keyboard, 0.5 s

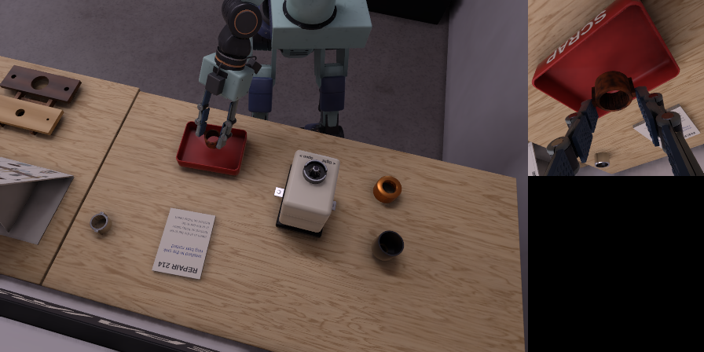R -105 730 449, -27 88 -39, 84 1 -54, 48. Base. Camera 820, 2 91 42, 100 -3 0

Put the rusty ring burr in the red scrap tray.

> f38 x8
